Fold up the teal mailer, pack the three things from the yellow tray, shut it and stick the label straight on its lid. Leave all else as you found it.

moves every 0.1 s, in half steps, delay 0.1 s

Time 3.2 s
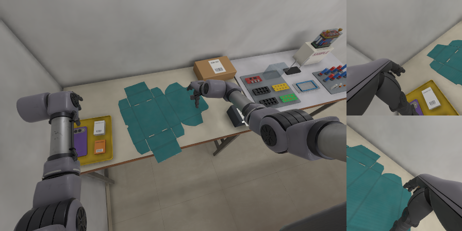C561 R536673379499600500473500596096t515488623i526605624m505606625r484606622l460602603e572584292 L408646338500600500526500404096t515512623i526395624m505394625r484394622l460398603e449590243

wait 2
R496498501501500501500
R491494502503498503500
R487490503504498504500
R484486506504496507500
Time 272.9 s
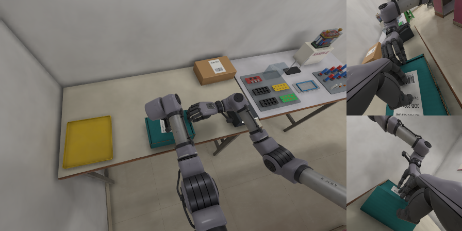C561 R534684349435574484428433483026t515526624i522567626m505568625r487568622l467568609e618660292 L510681342491599496417490445030t515476624i522432625m505431625r487430622l467429609e524622260

L524508503i501492501
hold
L504508496499500499500m500497501
hold
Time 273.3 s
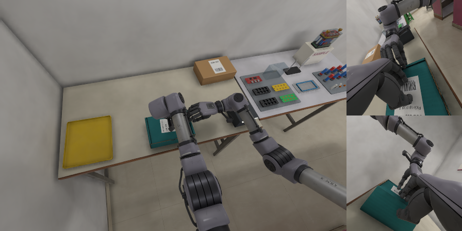C561 R534684349435574484428433483026t515526624i522567626m505568625r487568622l467568609e618660292 L513681343492600496416491446031t515476624i523430625m505431625r487430622l467429609e525620261

hold
R501500499
Lm500497501
R503502497
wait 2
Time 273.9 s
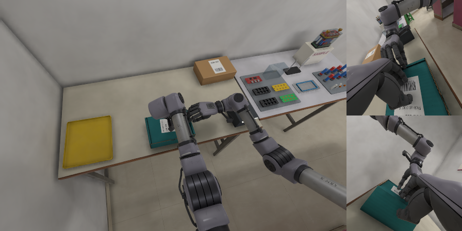C561 R534684349435574484428433483026t515526624i522567626m505568625r487568622l467568609e618660292 L513681343493600496416492446031t515476624i523429625m505430625r487430622l467429609e525620261

hold
R513488502t500497500i500503500m500503500r500503500l499503500 L503486497t500504500i501491501m500492501r500496500l499496500
R527472503t500493500i501507500m500506500r499507500l499506500 L496462493500498497500t500507500i501487500m500487500r499493500l498493500
R538460498500504500500t500490500i501509500m500509500r499510500l498509500 L471454483508494491500t500510500r499490500l498491500
R543450491501510499500t500489500i501510500m500511500r499511500l498509500 L443462465514490482500t500511500i501495499m500492499r499490500l498493500
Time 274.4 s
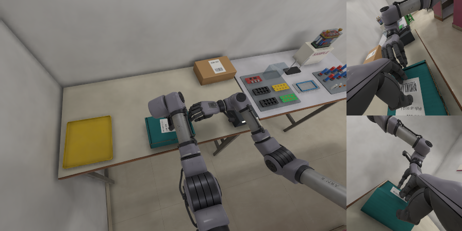C561 R537681350435574484428433483032t515523624i523571626m505571625r487571622l467571609e620661292 L513677342493600496416492446043t515480624i523421626m505423626r487426622l466426609e526623260

R550442478500516497500t500489500i501511500m500511500r499510500l498510500 L426472453517486477500t500511500i501495500m500493500r499489500l498490500
R554436471499520496500t500489500i501511500m500511500r499510500l498511500 L421476450520484474500t500511500i501492500m500491500r499489500l498489499
R548442473500516497500t500489500i501511500m500511500r499510500 L424478453522484473500t500511500i501490500m500490500r499489500l498490498
R537454478501512499500t500489500i501510500m500511500r499511500l499506498 L421476453520486474500t500512500i501490500m500490500r499490500l498492497
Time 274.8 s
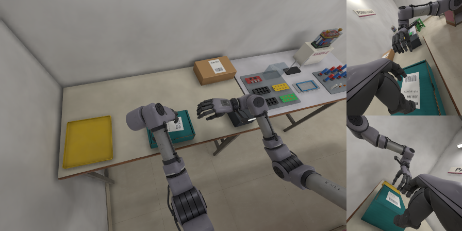C561 R548668346436576492424435491060t515509624i524584626m505584625r486584622l464585610e633668286 L500670334508599509422513438066t515493624i524412626m505412625r486412622l463412609e516640250

R519474488500508500500t500489500i501510500m500511500r499511500l498508497 L418476452520486474500t500511500i501491500m500490500r499490500l498492496
Rt500489500i501510500m500510500r499510500 L421478453521484476500t500511499i501493500m500490500r499491500l498492496
Rt501490499i501508500m500510500r499508500l498511495 L432482459520486477500t500507499i500495500m500492500r499492500l499493497
Rt501493499i501507499m500508500r499507500l498508496 L443484465517488480500t500504499i500495499
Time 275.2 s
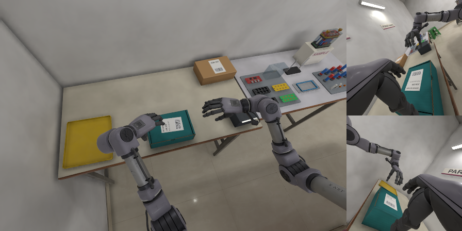C561 R553662343436577496424436495089t514495624i525599626m505599626r485599622l462594607e639670283 L484664324524593527434536434094t515508624i525399625m505399626r484399622l461403606e502648236

Rr500505500 L467490481
L489498494502498496500
hold
hold
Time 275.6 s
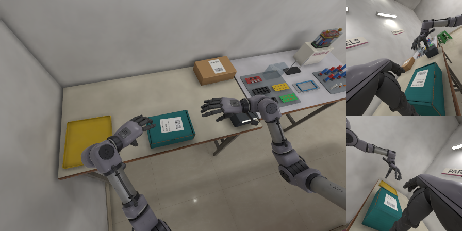C561 R553662343436576496424436495096t515488623i526605624m505606626r484606622l460602603e639670283 L476662319531588535441547434096t515512623i526395624m505394626r484394622l460398603e495650229

hold
hold
hold
hold
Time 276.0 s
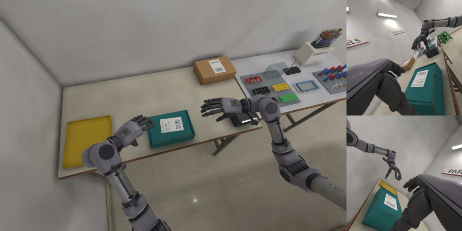C561 R553662343436576496424436495096t515488623i526606624m505606626r484606622l460602603e639670283 L476662319531588535442547434096t515512623i526394624m505394626r484394622l460398603e494650228

hold
hold
hold
hold
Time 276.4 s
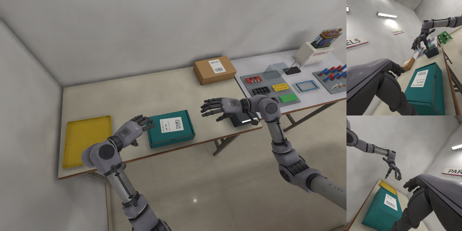C561 R553662343436576496424436495096t515488623i526606624m505606626r484606622l460602603e639670283 L476662319531588535442547434096t515512623i526394624m505394626r484394622l460398603e494650229

hold
